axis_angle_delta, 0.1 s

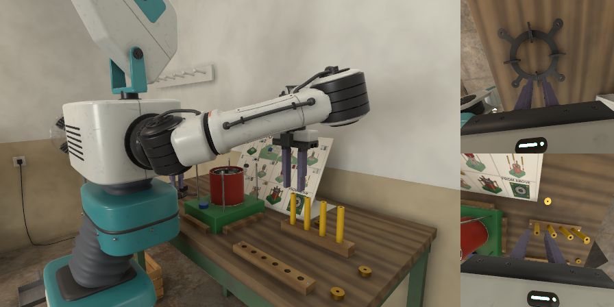R 455 -216 151, 0 0 -100, 0 -100 0, 39. L 348 313 54, 0 0 -100, 100 2 0, 24. Base. Camera -178 -694 398, 62 76 -18, 77 -64 -3

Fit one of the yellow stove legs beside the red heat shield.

right position: 0.0 0.0 0.0; gripper: 3.1
left position: 0.0 0.0 0.0
base: 0.0 0.0 0.0
